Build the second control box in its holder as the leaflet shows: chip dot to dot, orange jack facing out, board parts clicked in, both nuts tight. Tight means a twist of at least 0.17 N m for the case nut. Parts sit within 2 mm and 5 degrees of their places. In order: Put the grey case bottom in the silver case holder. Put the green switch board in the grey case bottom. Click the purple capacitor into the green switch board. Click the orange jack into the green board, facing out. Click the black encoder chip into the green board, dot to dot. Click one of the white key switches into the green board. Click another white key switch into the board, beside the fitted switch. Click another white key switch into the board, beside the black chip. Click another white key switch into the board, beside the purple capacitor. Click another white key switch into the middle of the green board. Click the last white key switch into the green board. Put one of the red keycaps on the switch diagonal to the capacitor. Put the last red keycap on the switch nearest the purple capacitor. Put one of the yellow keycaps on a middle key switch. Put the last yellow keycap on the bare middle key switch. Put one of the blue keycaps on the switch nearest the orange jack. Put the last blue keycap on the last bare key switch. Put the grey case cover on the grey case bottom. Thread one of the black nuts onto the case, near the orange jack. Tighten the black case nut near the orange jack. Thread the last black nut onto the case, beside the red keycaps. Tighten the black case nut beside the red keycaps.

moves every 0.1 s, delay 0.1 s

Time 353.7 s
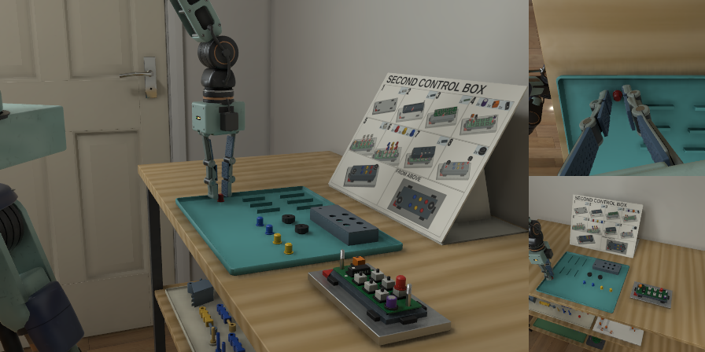C514 R475578533500600500580500560021e432436507

hold
hold
hold
hold
hold
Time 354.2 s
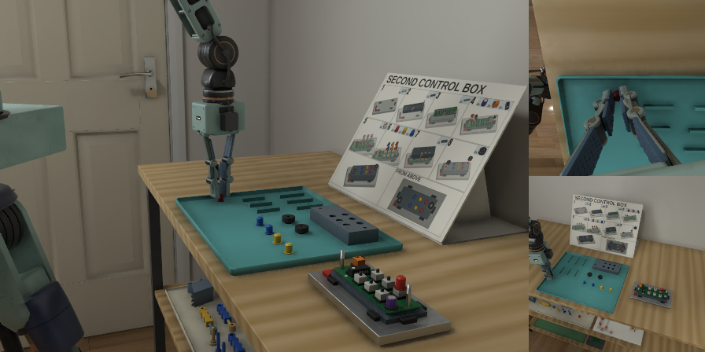C514 R475578533500600500580500560011e432436507

R500499500
R502494496500498500500
R504487490500496500500
R509484479500494500500
R515485467500494500500
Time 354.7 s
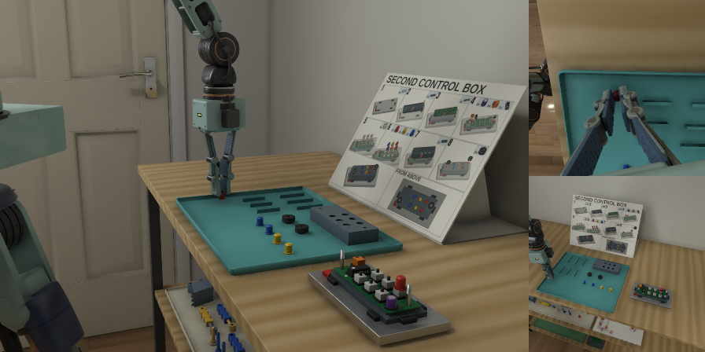C514 R476575531500600500578500562011e432434505

R520487458500494500500
R521488453500494501500
R522490451500495501500
R524491449500495500500
R523492450499495500500
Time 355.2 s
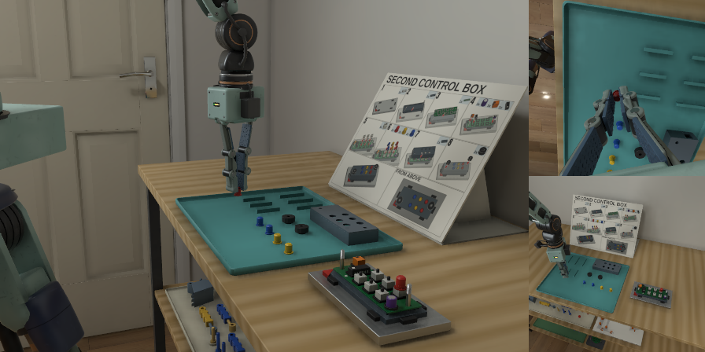C514 R487568509499600500571500571011e437428489

R522492451499496500500
R523493450500496500500
R523494449500496499500
R523494449499496499500
R523494451499496500500
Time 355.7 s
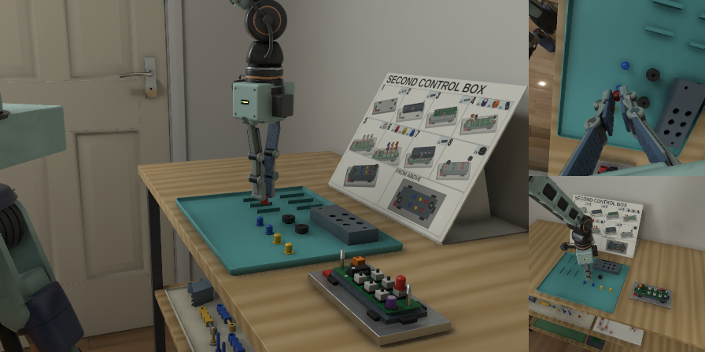C514 R501564481500600500565500576011e444427473

R523496450499496500500
R523496449500496500500
R523496449500496500500
R523497450500496499500
R523498450499496499500
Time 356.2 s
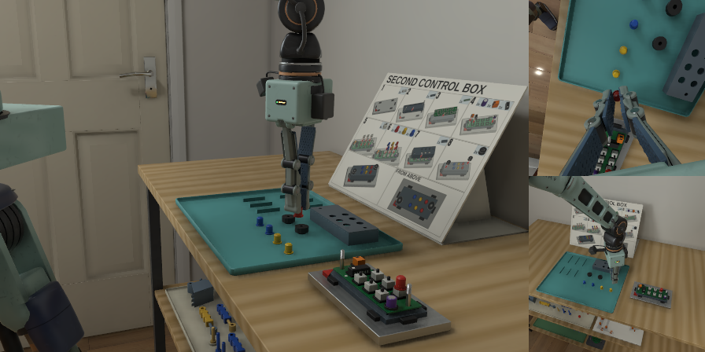C514 R514561454499600500558500581011e450431459

R523498449499496500500
R523498450500495500500
R523499450500495499500
R522501451499495499500
R520503457499494499500
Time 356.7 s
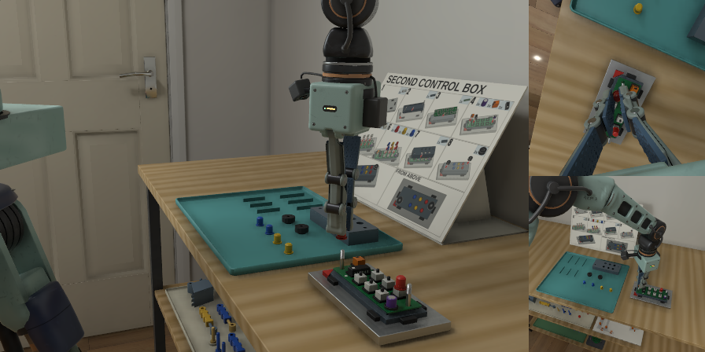C514 R527560427499600500551500586011e457440444

R518504463500494499500
R514506471500494499500
R508509483499495499500
R503509492499496500500
R501505498
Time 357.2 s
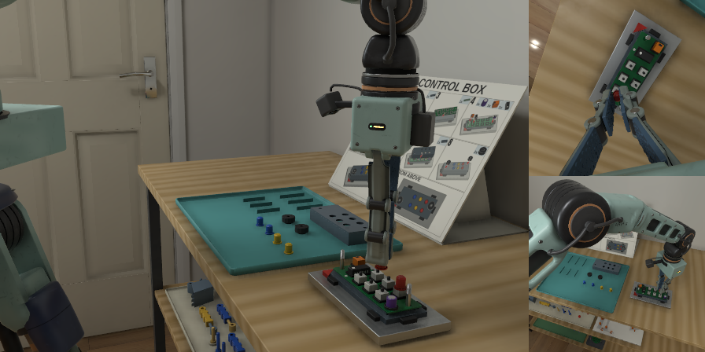C514 R536563409500600500542500591011e462452434

hold
hold
hold
R500505500
R500509500
R500510500
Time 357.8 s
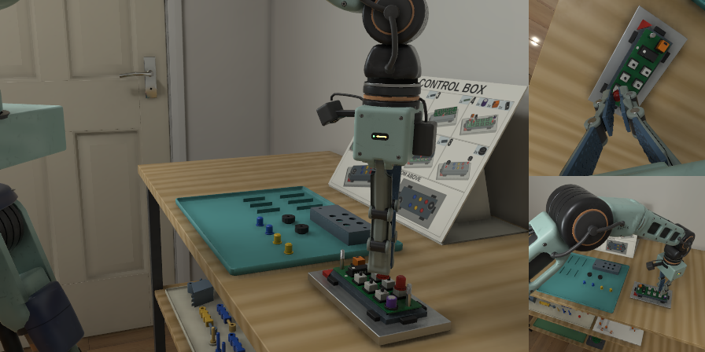C514 R536566408499600500540501592011e463454433

R501507500
R501505500
R500504500
R500503500
R499504500
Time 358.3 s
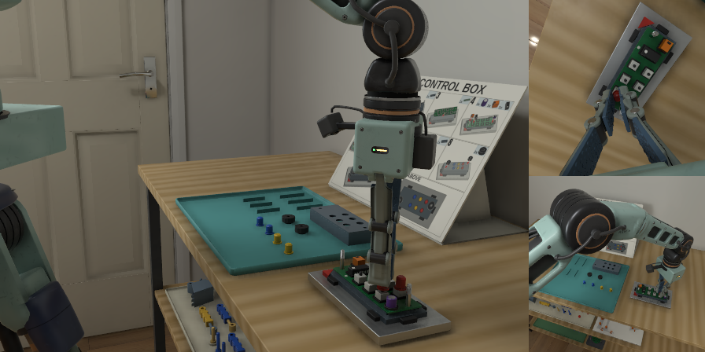C514 R536569408500600499540501592011e464456433

R500504500
R500503500
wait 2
R500501500
R500500500500500500510
R500500500500500500507
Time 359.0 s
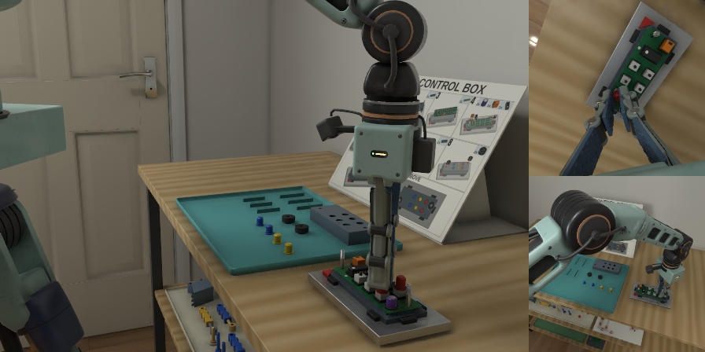C514 R536570408500600500540501592011e464456433

hold
hold
R500498500
R500492501
R498485503500500500512
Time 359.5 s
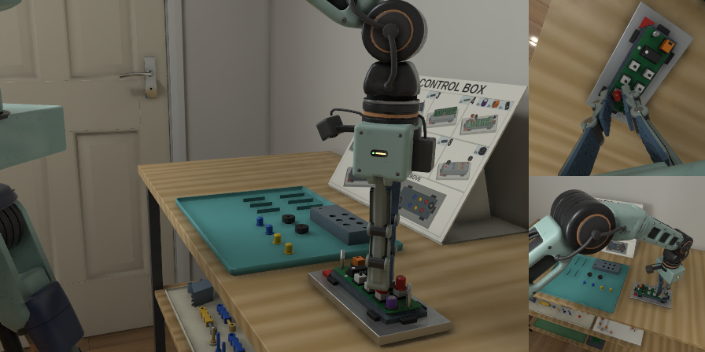C514 R536569408500600500540501592018e464456433

R493483514
R487484527
R481489539
R478493545
R477498547
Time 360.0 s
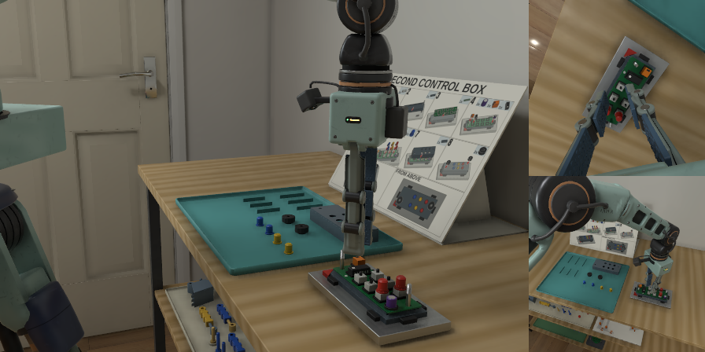C514 R529562422500600499540501592030e459444439

R476501548
R476504547
R477507547
R479509544
R480511539
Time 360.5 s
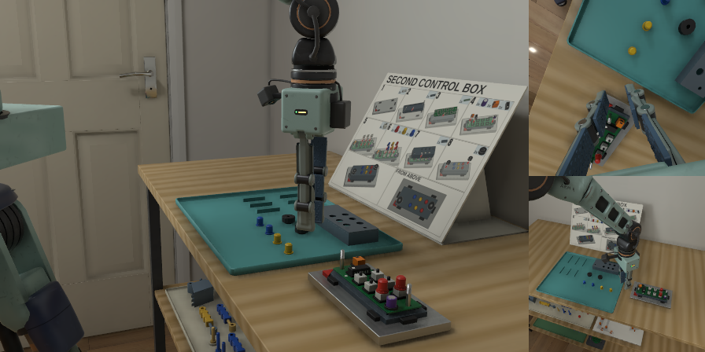C514 R516564447500600499540501592030e452433453

R484513531
R488515524
R493515514
R497512505
R499507501501500500500
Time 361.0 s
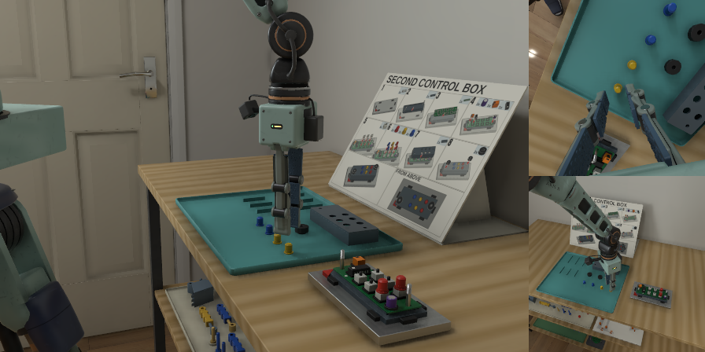C514 R509571460500600499540501592030e452433461

hold
R500500500
hold
R501501500
R501506500
R500511500
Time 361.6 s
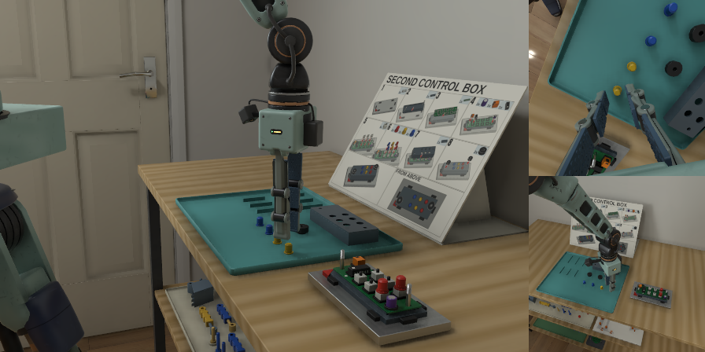C514 R509572460500600500540500592030e453434460

R500512500
R500510500
R500508500
R500505500
hold
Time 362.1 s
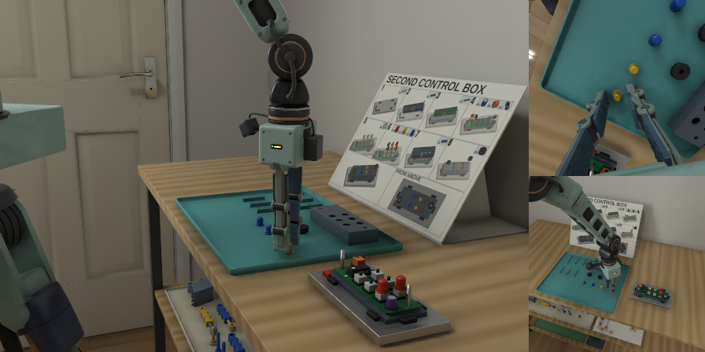C514 R509578460500600500540500592030e456437460

hold
R500500500500500500470
hold
hold
hold
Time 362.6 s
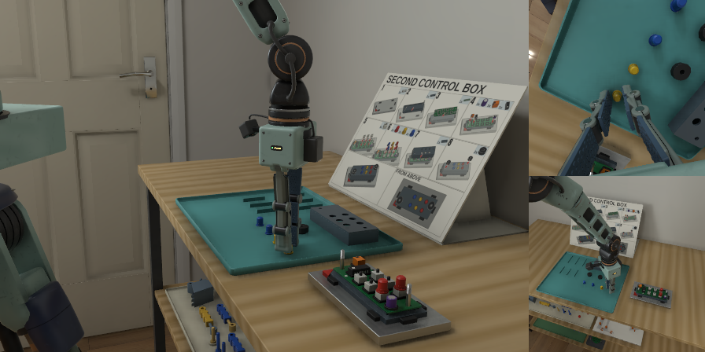C514 R509578460500600500540500592014e456438460

hold
hold
R500499500
R501493499
R502486496
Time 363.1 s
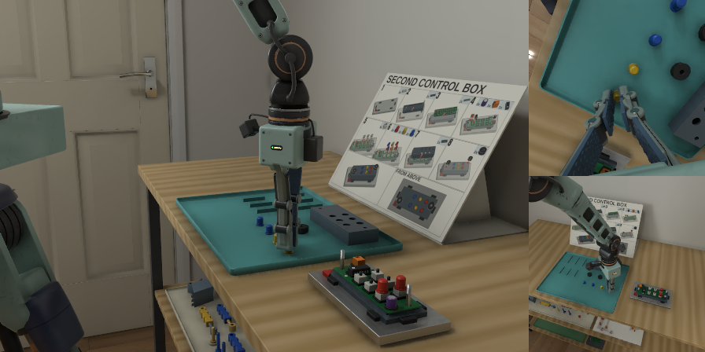C514 R509578460500600500540500592011e456438460

R507481488
R514479479
R520479471
R524480464
R526484461
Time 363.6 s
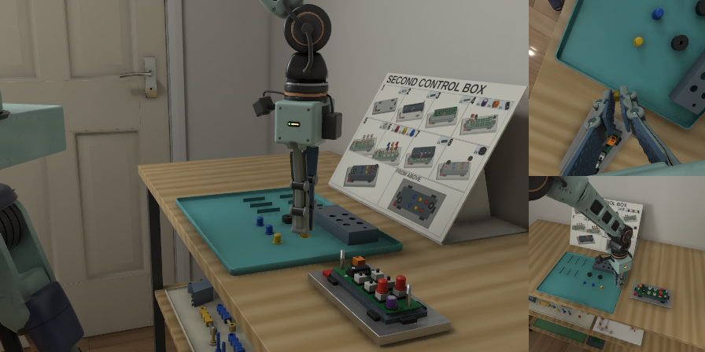C514 R516567450500600500540500592011e454435456

R527487460
R528489460
R528491460
R526495462
R523498466
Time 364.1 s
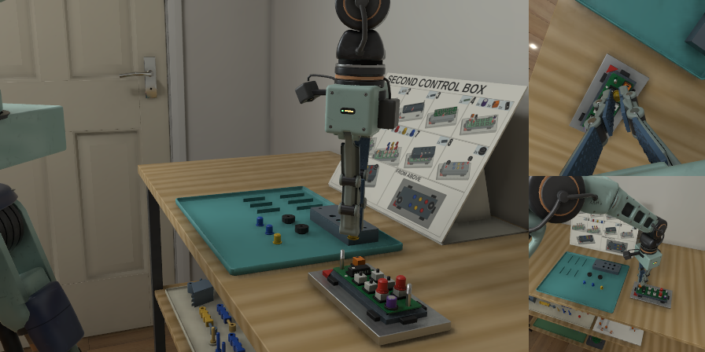C514 R532560428499600500540500592011e458442444

R519503472
R514507479
R509510488
R504510495
R501506499
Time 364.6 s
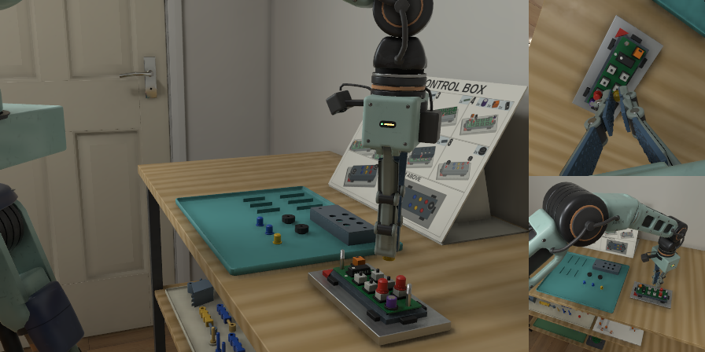C514 R540563417499600500540500592011e464454437

R500501500
hold
hold
R500504500
R500508500
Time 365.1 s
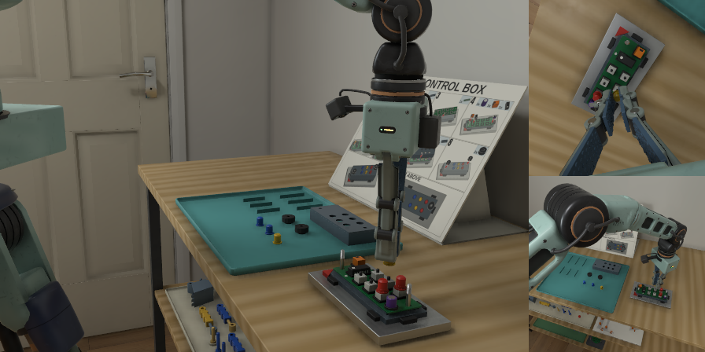C514 R540564417500600500540500592011e464454437

R500509500
R500508500
R500506500
R500504500
R500503500
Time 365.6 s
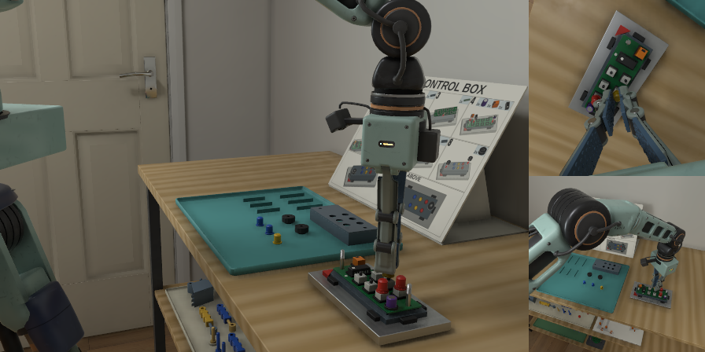C514 R540569417500600500540500592011e465457437

R500503500
R500504500
R500503500
hold
hold
hold
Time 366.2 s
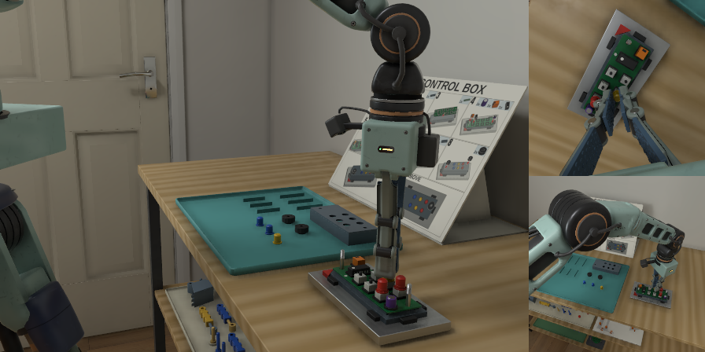C514 R540570417500600500540500592011e465457437

R500500500500500500510
R500500500500500500507
hold
hold
R500499500
R500493500
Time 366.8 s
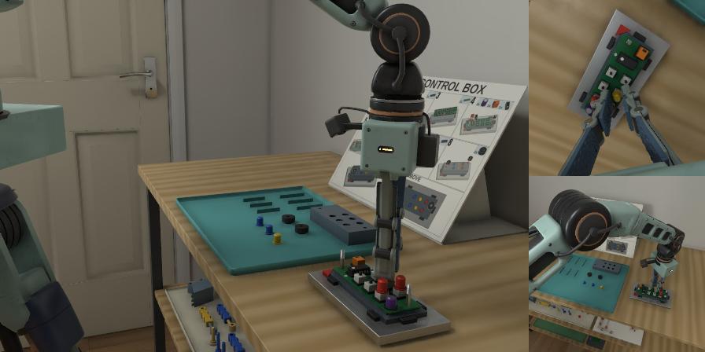C514 R540570417500600500540500592018e465457437

R499486503500500500512
R493483512
R486484523
R480488533
R475492540
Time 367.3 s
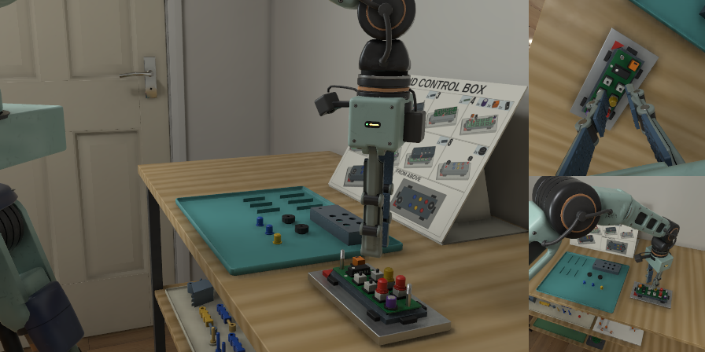C514 R536563424500600500540500592030e462450440

R474497542
R474499542
R473502544
R473503543
R474505542
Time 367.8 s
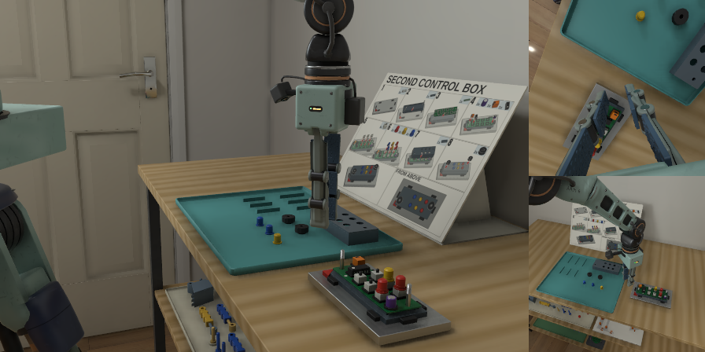C514 R521562447500600500540500592030e454435452

R475507541
R477509539
R479511536
R484512527
R488513520
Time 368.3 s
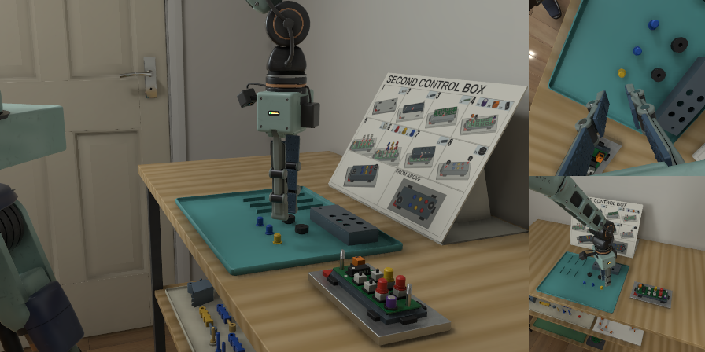C514 R508567467500600500540500592030e449430463

R493513511
R497511505
R499507501
hold
hold
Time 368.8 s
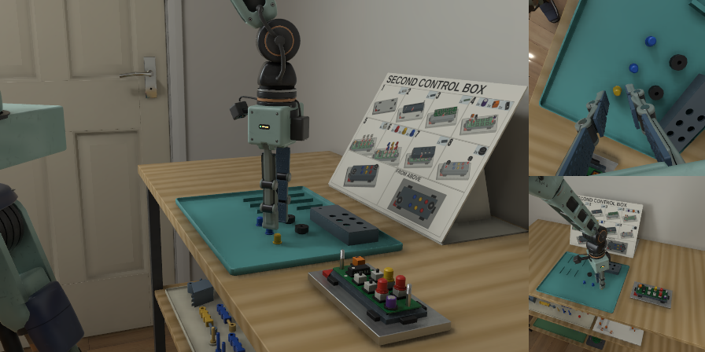C514 R505572472500600500540500592030e451432466

hold
R500506500
R500511500
R500512500
R500510500
R500507500
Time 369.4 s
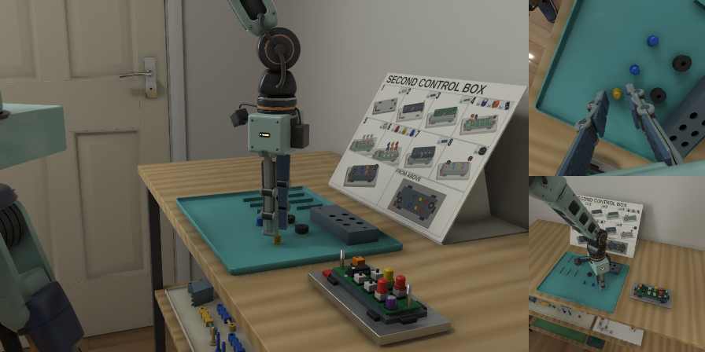C514 R505576472500600500540500592030e453435466

R500504500
R500502500
hold
hold
R500500500500500500470
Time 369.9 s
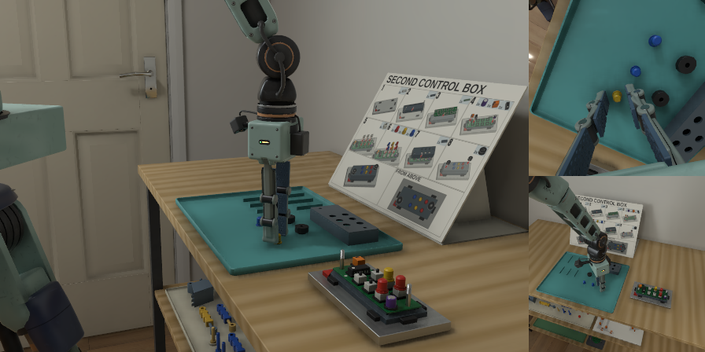C514 R505578472500600500540500592030e454436467

hold
hold
hold
hold
hold
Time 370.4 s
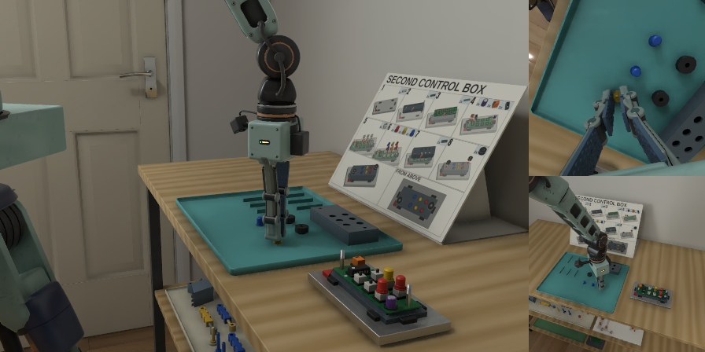C514 R505578472500600500540500592011e454436467

R500499499
R501493498
R502487495
R506482486
R511481477
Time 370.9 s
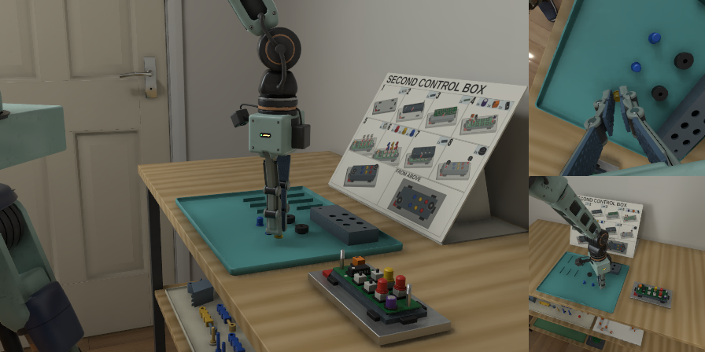C514 R505574470500600500540500592011e452434466

R516481469
R519482462
R520485458
R521487456
R521489456
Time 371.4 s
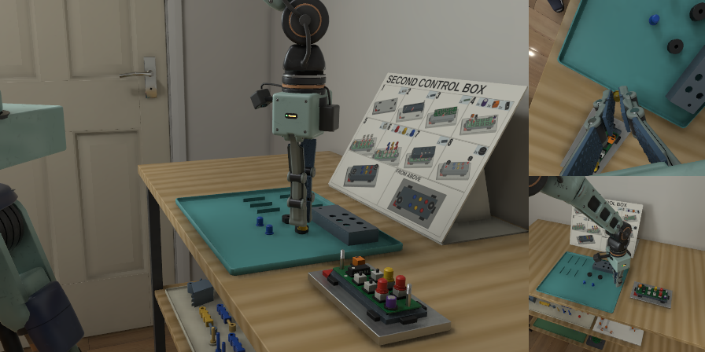C514 R515564451500600500540500592011e452433456

R521491457
R521493456
R522494456
R520497459
R518500463
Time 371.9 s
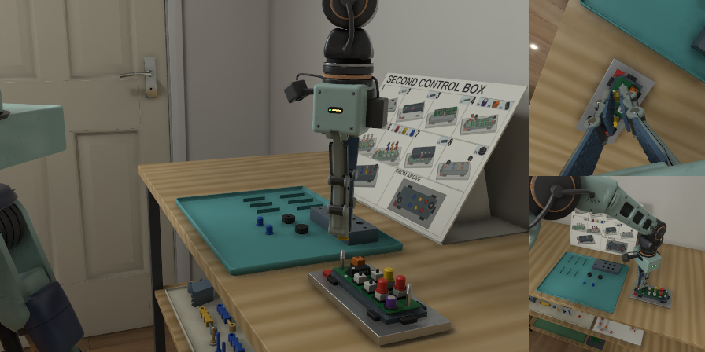C514 R528560427499600500540500592011e456439444

R515504469
R511507477
R506509487
R503509495
R501507499
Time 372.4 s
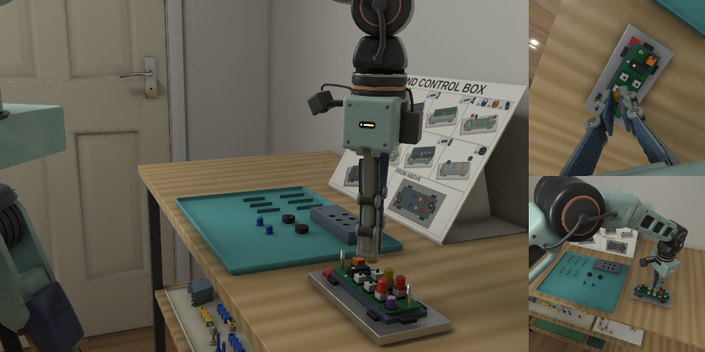C514 R534563415499600500540500592011e461448436

hold
hold
R500504500
R499508501
R499510501
R500508500
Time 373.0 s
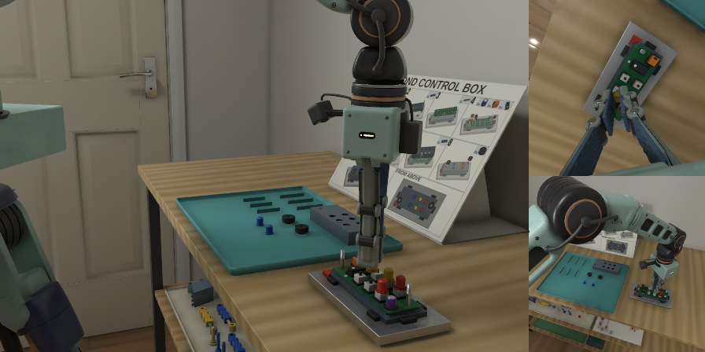C514 R534566415500600500540500592011e462450436

R500506500
R500504500
R500503500
R500503500
R500503500
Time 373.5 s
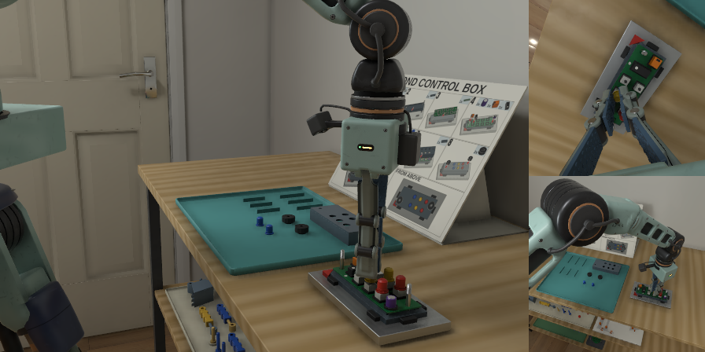C514 R534569415500600500540500592011e462452435

R500502500
R500502500
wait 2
R500501500
R500500500500500500510
R500500500500500500507
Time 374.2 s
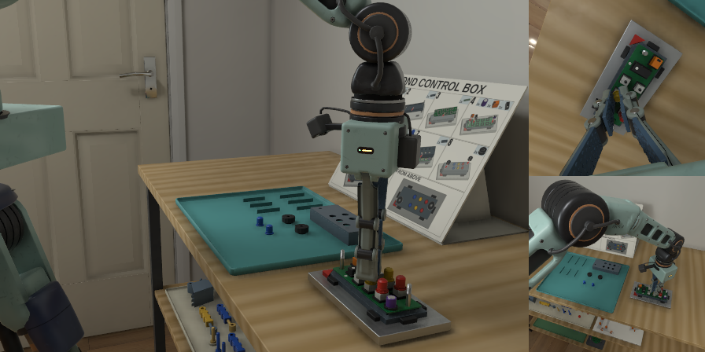C514 R534570415500600500540500592011e463452435

hold
hold
R500498500
R500491501
R498484504500500500512
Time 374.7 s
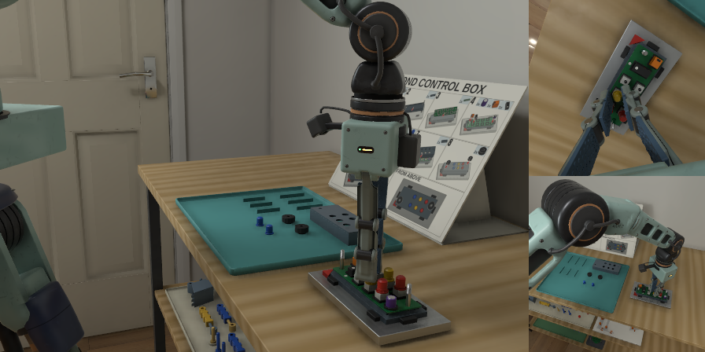C514 R534569415500600500540500592018e462452435

R492483517
R486486531
R482490543
R479494548
R477497550
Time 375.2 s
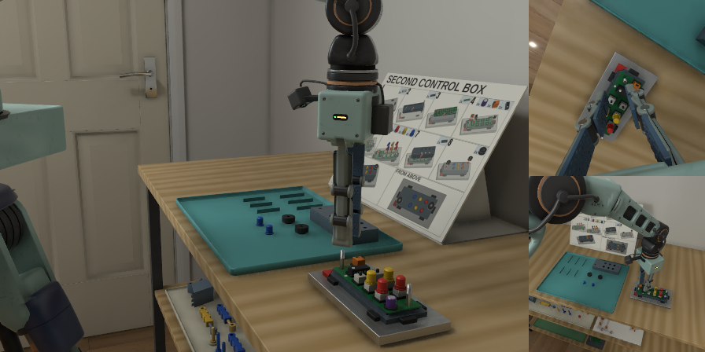C514 R527562430500600500540500592030e457441442

R478499550
R478501550
R478503550
R477505551
R477507550
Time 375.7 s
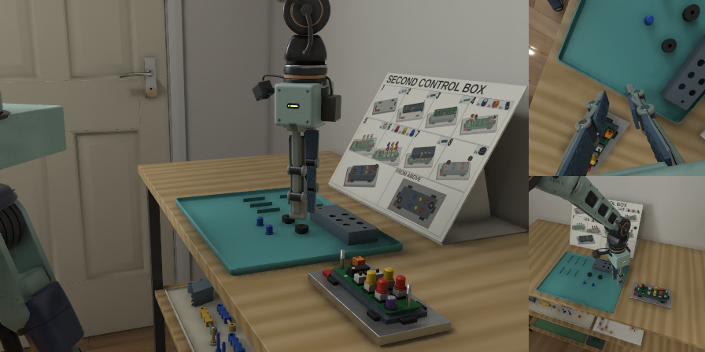C514 R514562457500600500540500592030e451431457

R479508547
R481510544
R484512537
R488514528
R492514517
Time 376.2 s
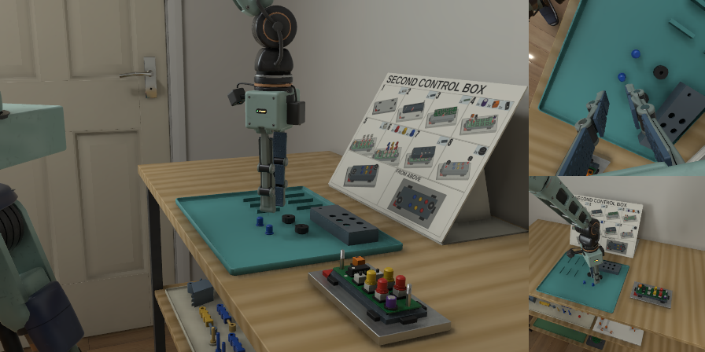C514 R503568480500600500540500592030e447429470

R496512507
R499507501
R500502500
hold
hold
R500506500
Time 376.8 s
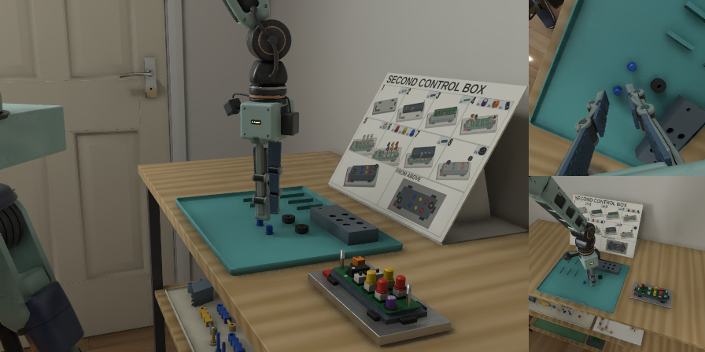C514 R501572483500600500540500592030e449432472

R500512500
R501513500
R501510500
R500507500
R500504500
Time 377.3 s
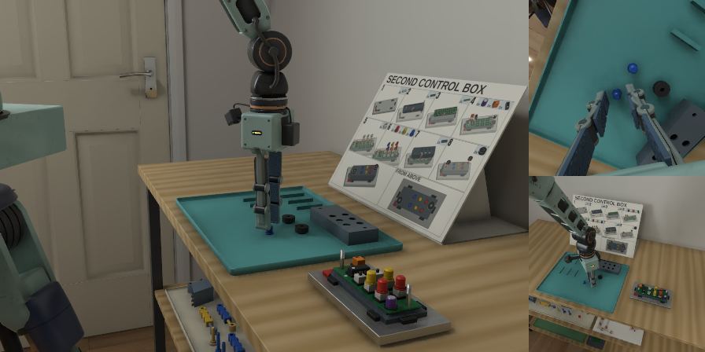C514 R501577483500600500540500592030e451435473

R500502500
hold
R500500500
R500500500500500500470
hold
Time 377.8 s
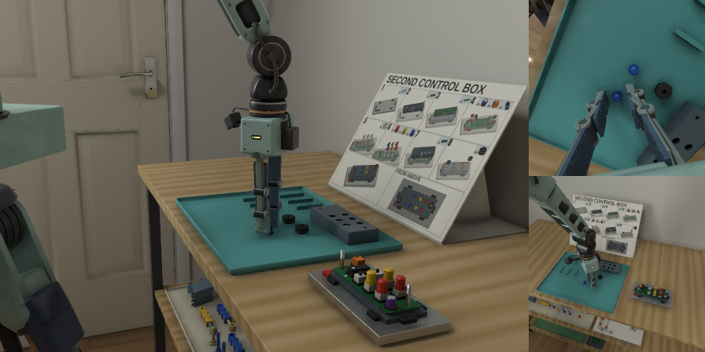C514 R501578483500600500540500592030e452435473

hold
hold
hold
hold
R501498500
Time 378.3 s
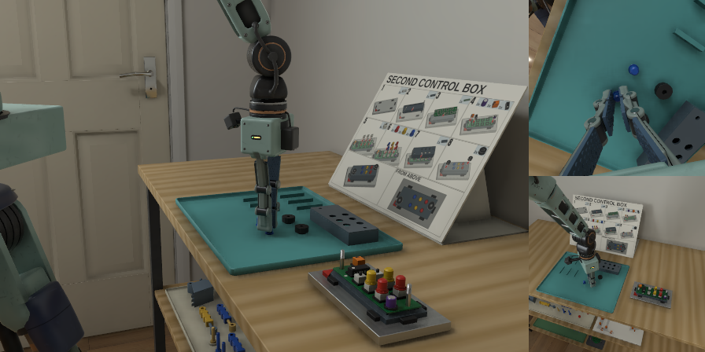C514 R501578483500600500540500592011e452435473

R502492498
R504486494
R508482484
R514481475
R519481466
